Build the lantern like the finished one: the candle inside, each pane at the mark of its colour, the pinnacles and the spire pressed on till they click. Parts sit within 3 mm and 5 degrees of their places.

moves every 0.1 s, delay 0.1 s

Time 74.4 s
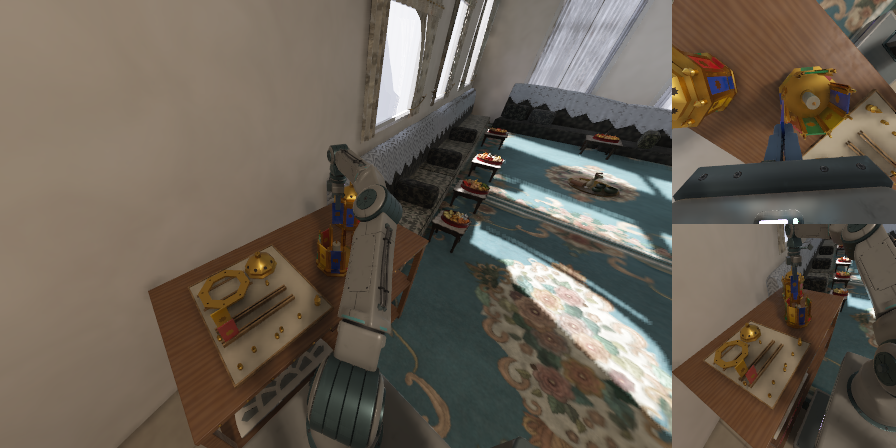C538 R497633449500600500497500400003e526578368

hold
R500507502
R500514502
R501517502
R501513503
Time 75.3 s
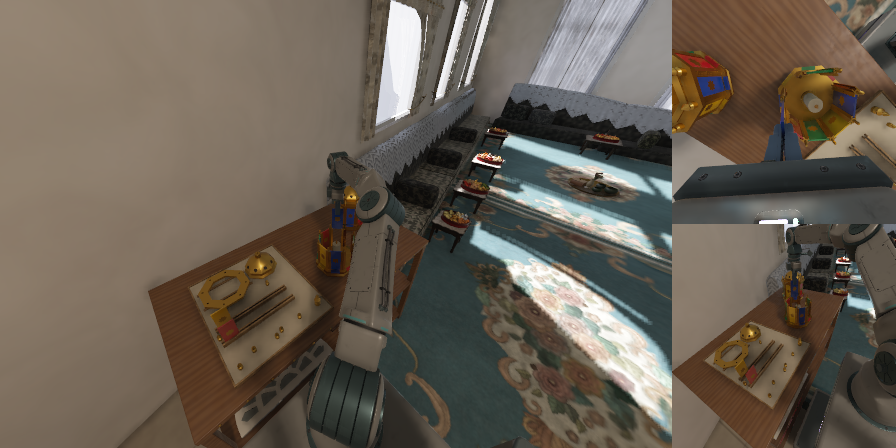C538 R497641449500600500497500400003e527580368

hold
hold
R500511503
R500524503
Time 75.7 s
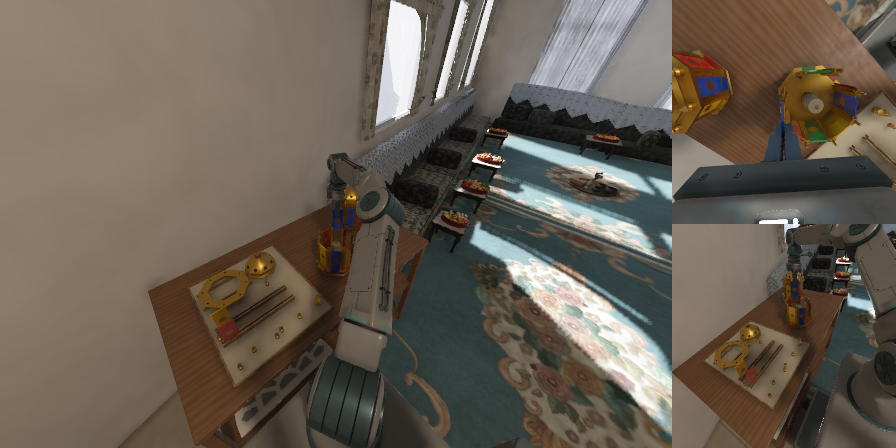C538 R497642449500600501497501400003e528581369

R500537502
R500542502
R500544502
R500540502
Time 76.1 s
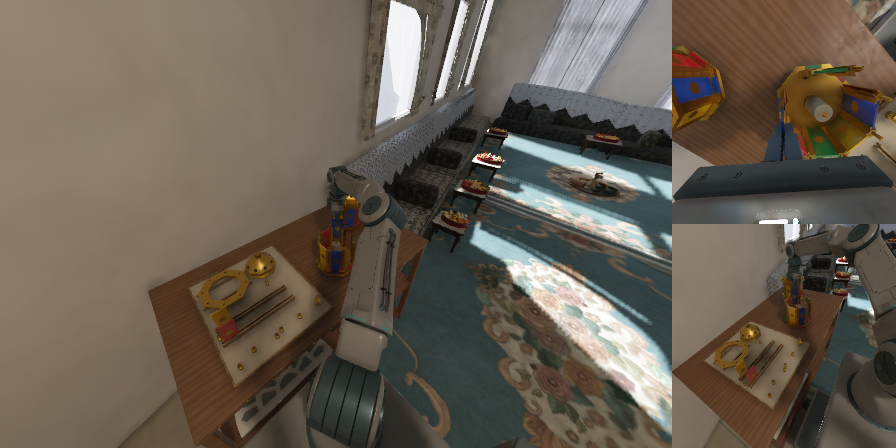C538 R497658449500600501497501400003e530586370

R500531502499500501500
R500521502
R500510502
R500504502
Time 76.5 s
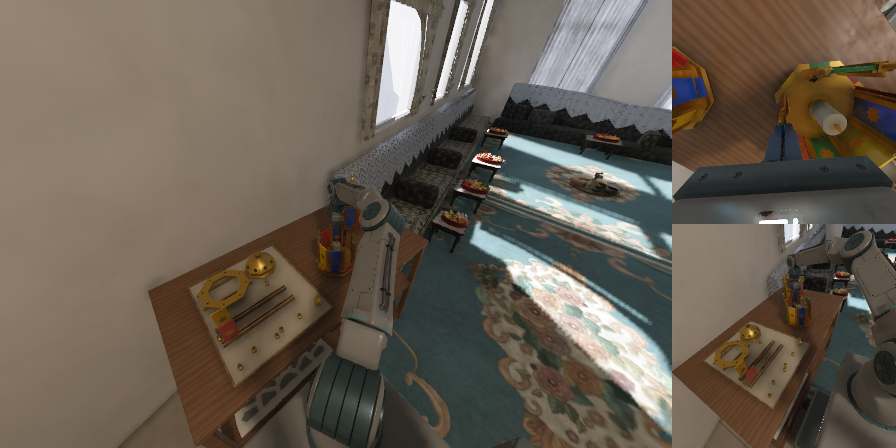C538 R497667449499600500496500400003e530591371

hold
hold
R501501502
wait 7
R501501502500500500527
R500502502
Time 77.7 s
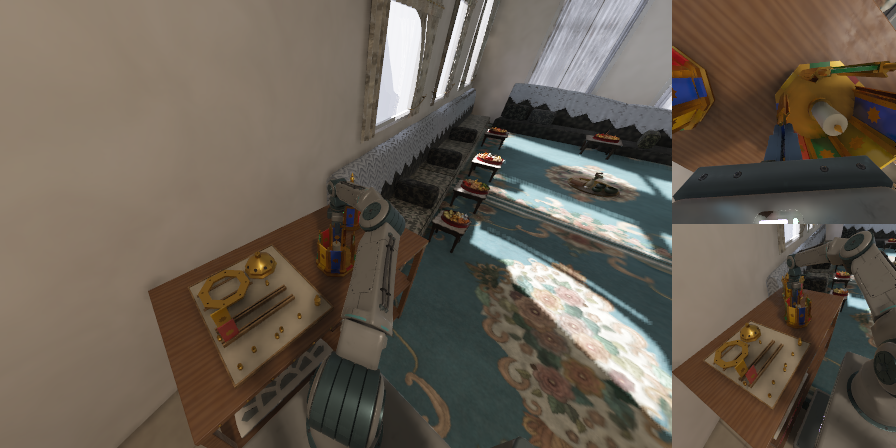C538 R497667449499600500496500400021e531591371

hold
hold
hold
hold
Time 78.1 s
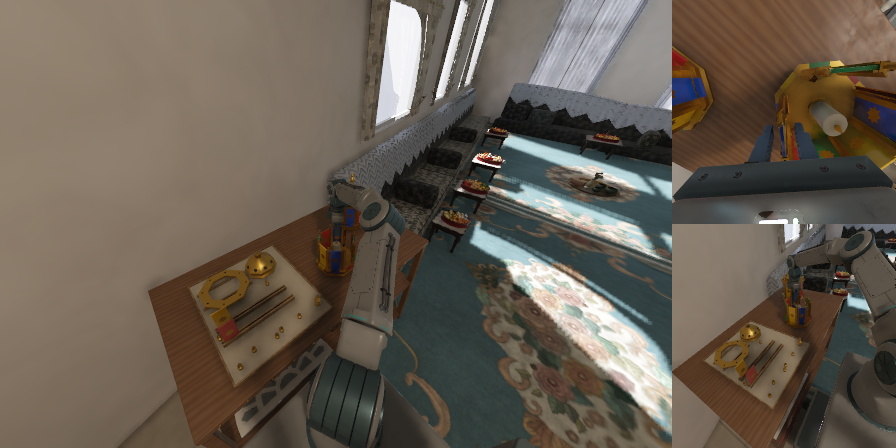C538 R497667449499600500496500400030e531591371

R500498503
R500487503
R500472502
R498457500500499500500
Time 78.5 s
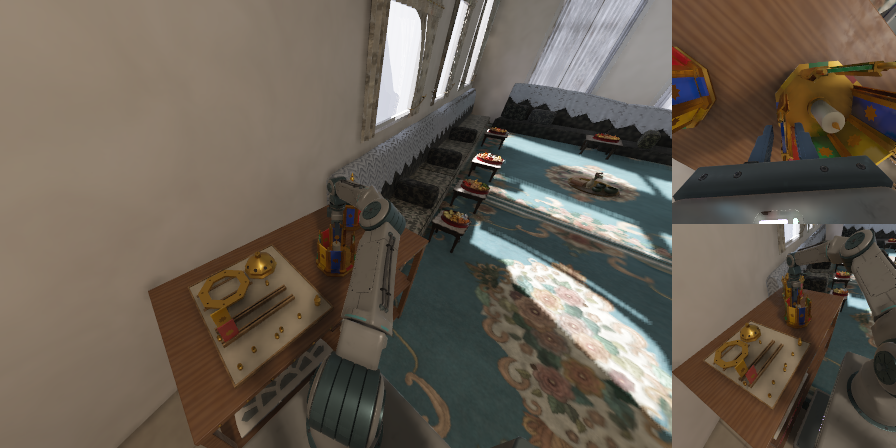C538 R497662449499600500496500400030e530588371

R495448497500498500500
R487447489499495500500
R479454481499493500500
R470467472500491500500
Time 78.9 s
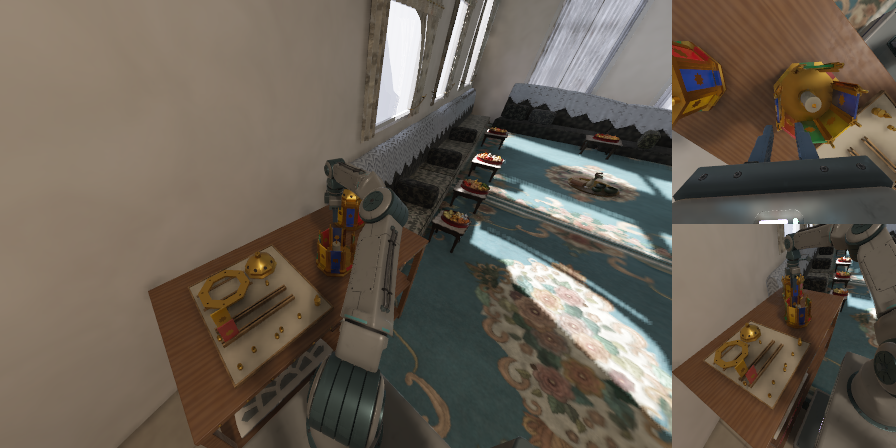C538 R493643445499600500501500400030e529580368

R464481465500490500500
R461494461499490500500
R459503460499490500500
R459508460499490500500
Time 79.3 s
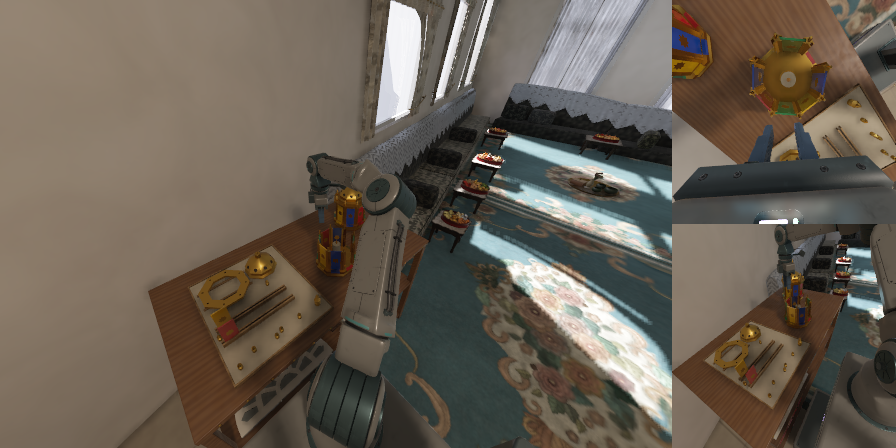C538 R478636430500600500515500401030e530567361

R459508460500490501500
R459509460500491501500
R459509460499490500500
R458509460499490500500
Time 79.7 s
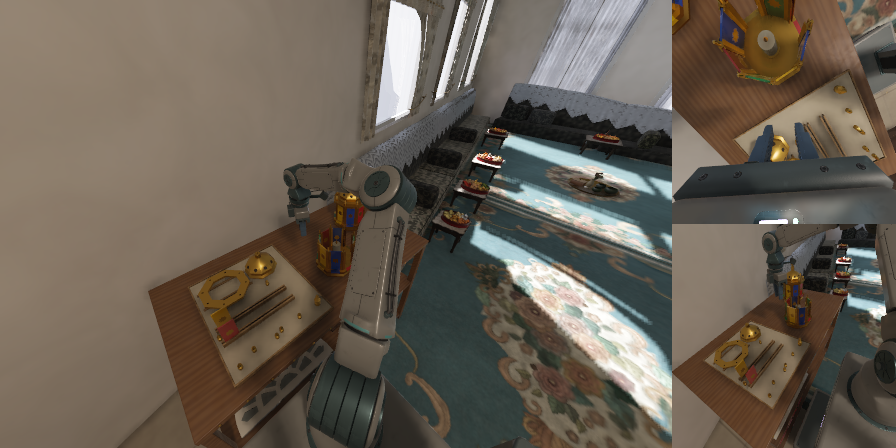C538 R459639411500600500530500405030e526560356

R458509460499490501500
R459508460500490501500
R460509460500490500500
R459509460500491500500
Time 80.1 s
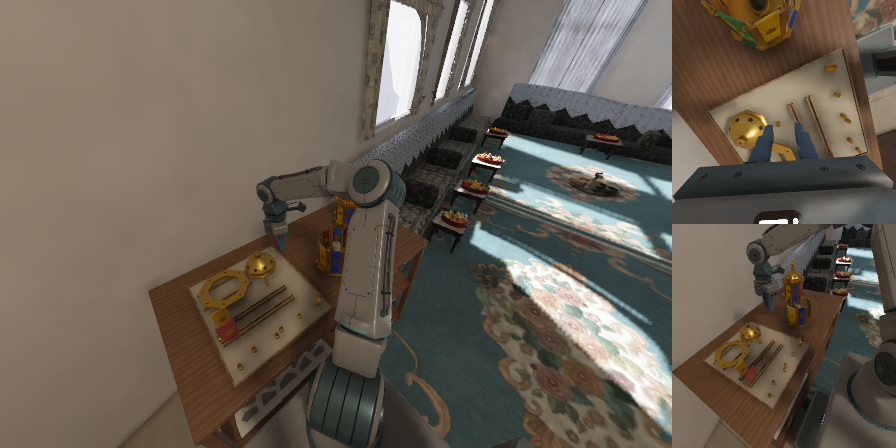C538 R442643394500600500544500410030e519556355

R459509460499490500500
R459509460499490500500
R459509460499490500500
R459509459500490501500
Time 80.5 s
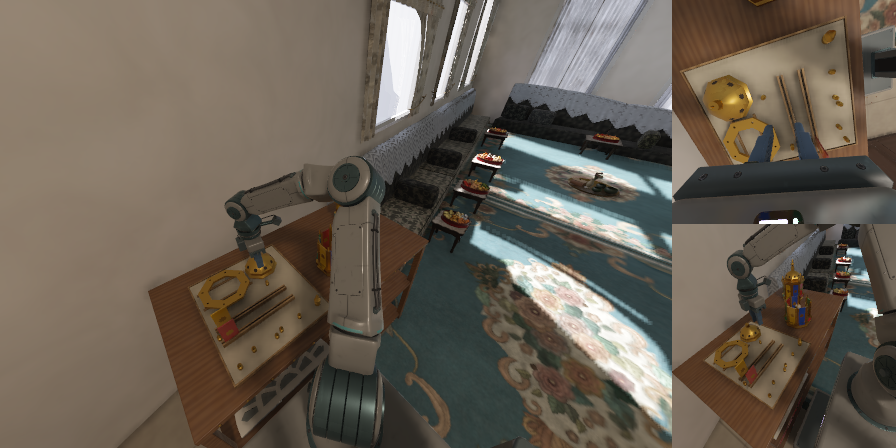C538 R427646379501600500554500416030e511555356

R460510459500491501500
R460512460500491500500
R461516462500492500500
R464523465500494500500
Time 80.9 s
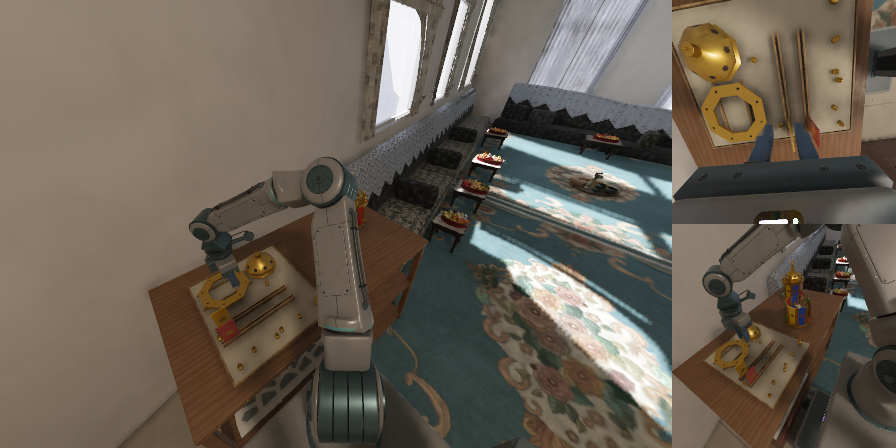C538 R409651360500600500566500425030e493557356

R470528469e451517502
R481529480499499501500e460517502
R491524491e470513501
R499513499e479507498
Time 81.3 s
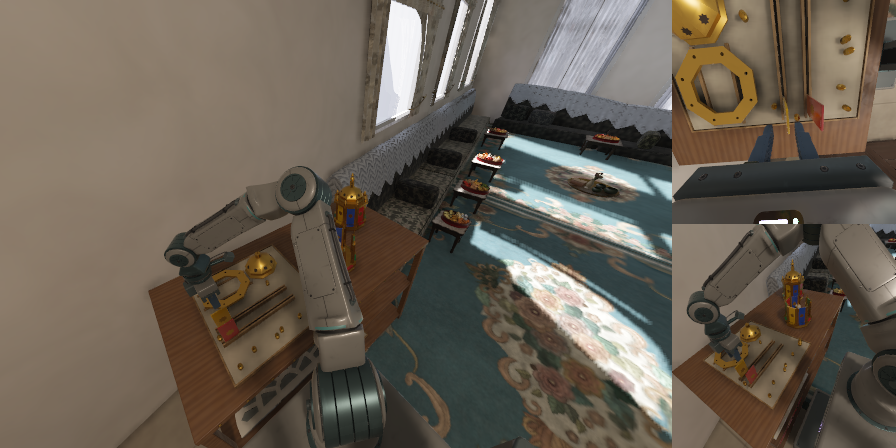C538 R400661350500600500568500426030e482562358

R500505500500500500500
hold
hold
R502508502
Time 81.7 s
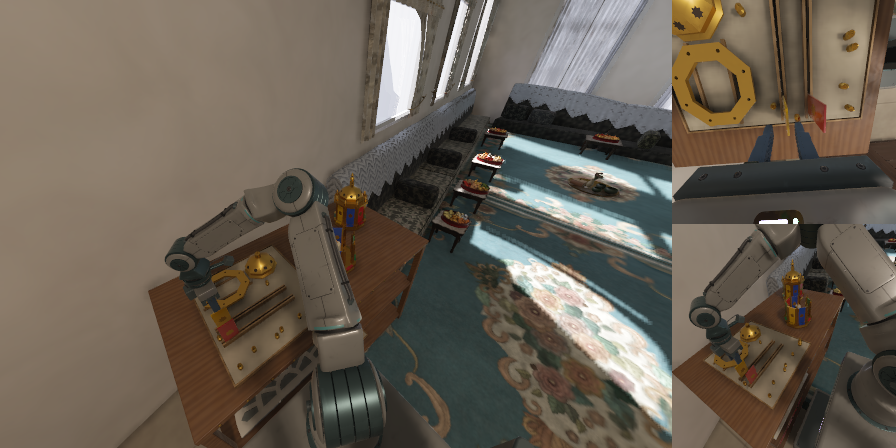C538 R400662350500600500568500426030e482563358

R502517501
R502524500
R501525500
R501522501
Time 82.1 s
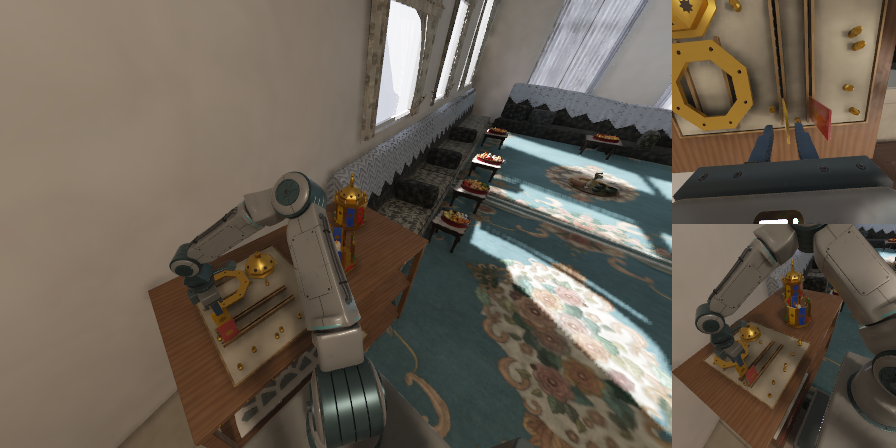C538 R400670350500600500568500426030e479567360

R501515501
R501508501
hold
hold
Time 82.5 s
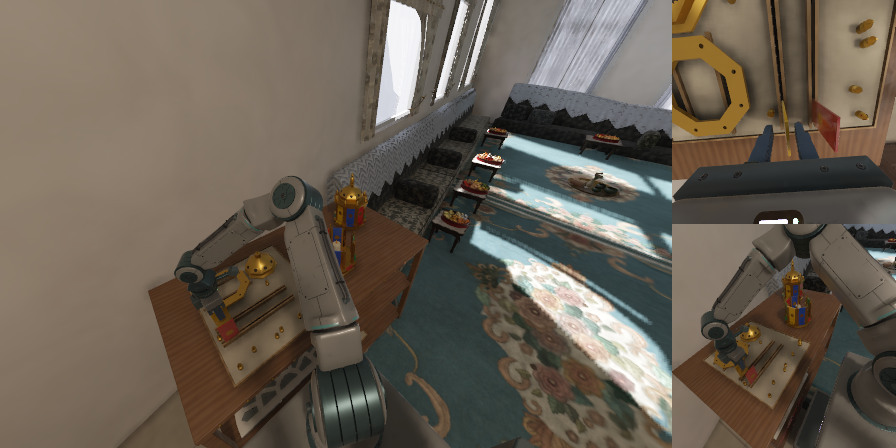C538 R400674350500600500568500426030e478568361

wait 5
R501501500500500500470
hold
hold
hold
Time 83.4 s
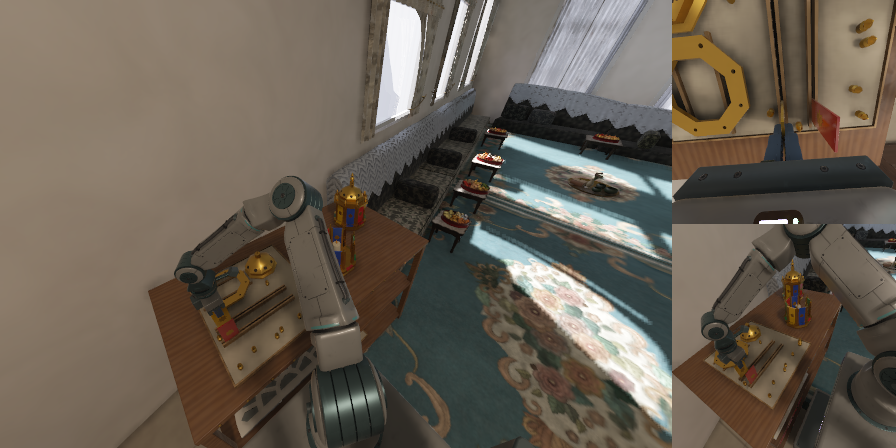C538 R400674350500600500568500426003e478568361

R501494501
R501481501
R505466504500498500500
R512455510500495500500
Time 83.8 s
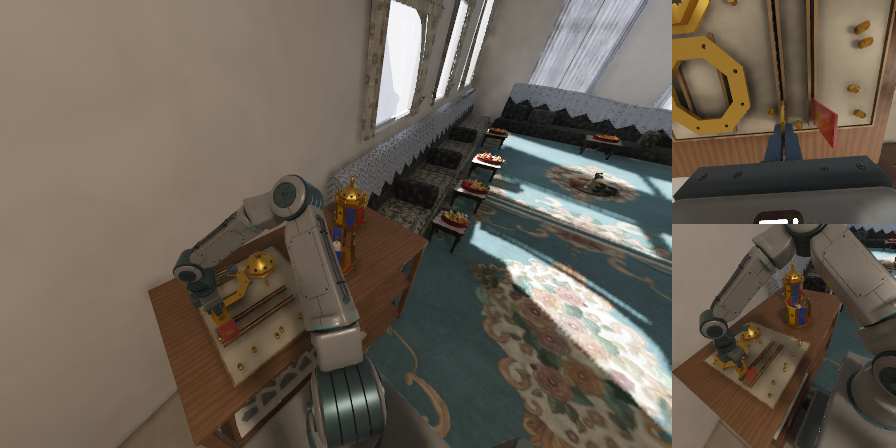C538 R400671350500600500568500426003e479567360

R521453517500491500500
R529458524499487500500
R535466529499483500500
R539472533500481500500e530495500
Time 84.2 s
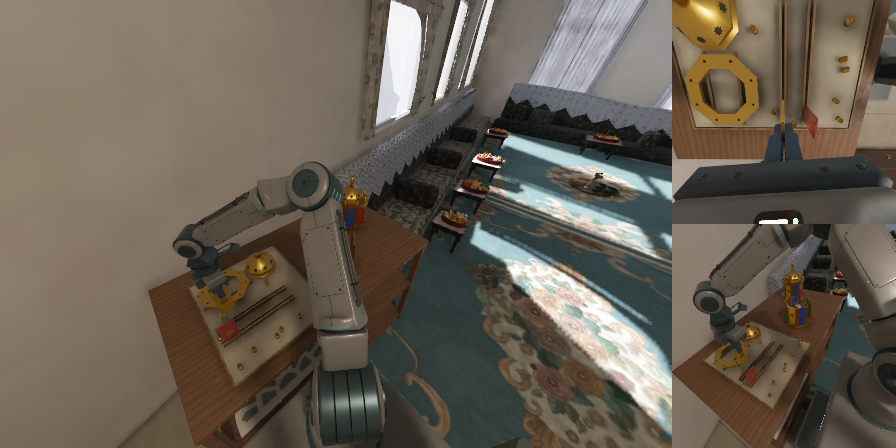C538 R409651357500600500578500437003e497557357

R541477535500480500500
R543482536500480499500
R544485537500480499500
R543487537500480500500
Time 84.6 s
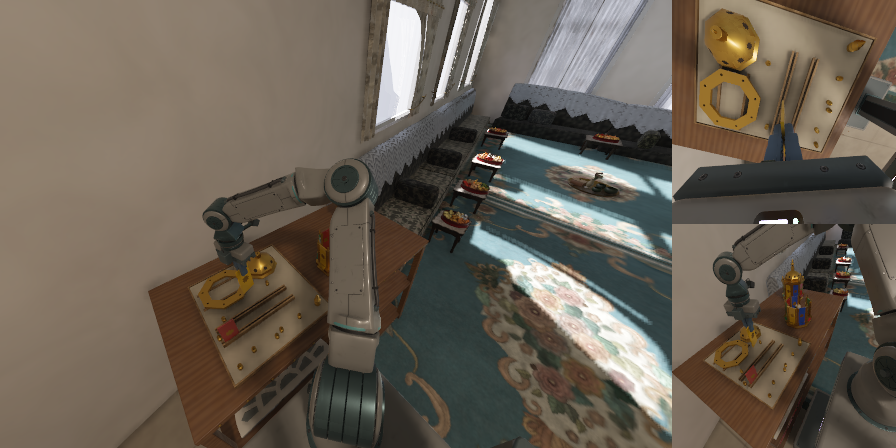C538 R425641371500600500592500462003e515558357

R544489537499481500500
R545491538500481499500e524507500
R545493538500480499500
R545494538500480500500
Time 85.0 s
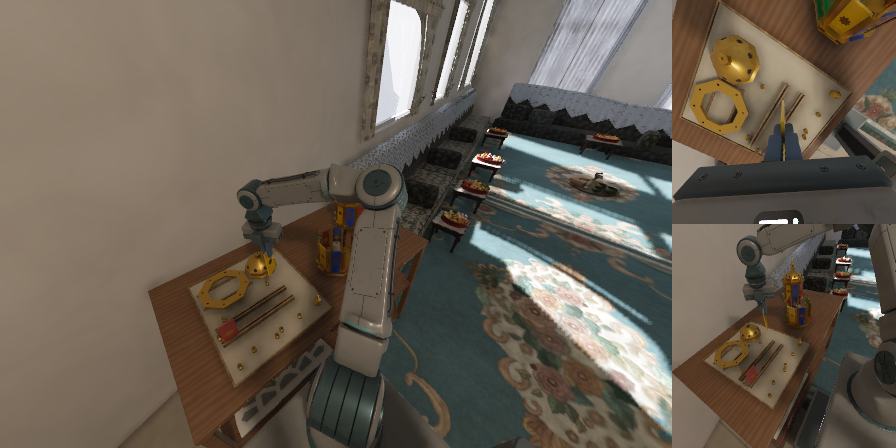C538 R441637384499600500599501485003e526561357

R545495538500480500500
R544495538500480500500
R544496538500480500500e514510500
R545496538500480500500e513510500
